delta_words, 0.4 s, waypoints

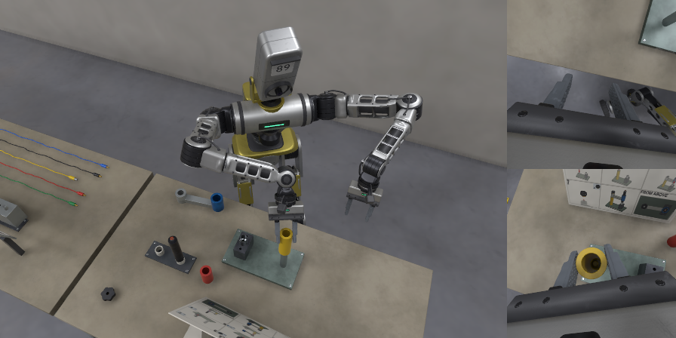R 85 1128 586, 2 78 -62, -100 0 -3, 42. L 349 1195 714, -13 94 -32, -92 0 39, 62. Base. Camera 1367, -2 79 61, 100 2 0

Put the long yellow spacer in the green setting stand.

R right 1 down 88 away 1 tipaway 0 close 10 L right 0 tipaway 0 B500500500
